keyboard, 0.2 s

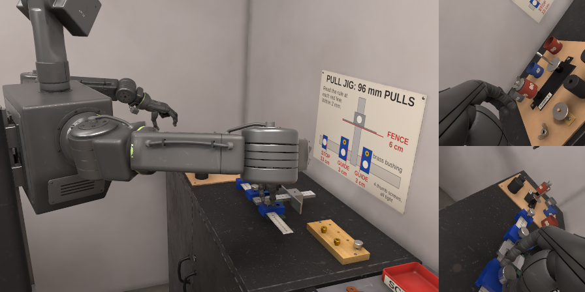R 143 477 937, 2 100 2, -30 -1 95, 4, tips 5 27 105, 21 50 106, 6 37 59, -8 34 53, -17 33 48. L -196 400 1389, 19 94 28, -94 26 -23, 53, tips 12 -6 104, 20 -72 105, 5 -72 106, -8 -34 56, -18 -33 50. Base. Camera 561, 1 33 95, 100 -2 0

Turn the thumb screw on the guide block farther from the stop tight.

R> x4 thumb 2 1 -1 index -2 0 0
